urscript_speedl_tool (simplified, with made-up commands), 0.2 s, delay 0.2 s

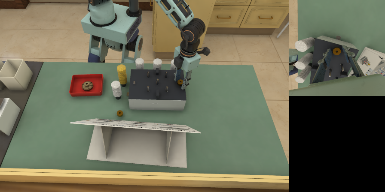R 166 739 577, 0 100 -1, 49 0 -87, 44. Camera 858, 0 83 56, 100 0 0

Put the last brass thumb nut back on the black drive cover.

speedl(in_tool([-0.069, -0.010, -0.156, -0.03, 0.01, -0.22]), a=5)
rq_move(174)
